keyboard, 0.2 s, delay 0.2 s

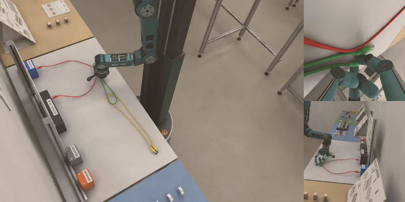R -189 1386 1131, -15 65 75, -13 -76 63, 20, tips 0 29 105, 11 7 154, -11 7 154. Base. Camera 2256, 8 84 54, 100 -10 0

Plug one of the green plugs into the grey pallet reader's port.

> r28 x15
